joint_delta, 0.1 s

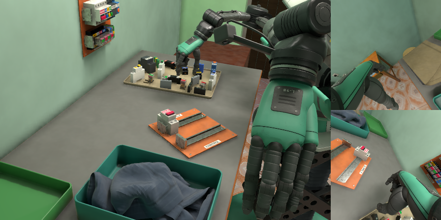R joints 134 90 -111 137 80 -63 28, 440 -244 131, 1 -1 -100, 93 38 1, 39, tips 15 9 125, 15 84 125, 6 44 74, -10 40 66, -22 40 59. L joints 129 78 -79 85 55 -111 55, 470 577 327, -1 1 -100, -42 -91 0, 96, tips 15 12 123, 21 -106 124, 4 -106 125, -13 -107 122, -28 -104 102. Torso joints 167. Base. Camera 641 903 628, -9 -86 -50, -100 8 4

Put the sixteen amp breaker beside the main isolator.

R519644515494658457181501t500501500i500500500m500500500r500500500l501499501 L500500500500499500500500 B500500500
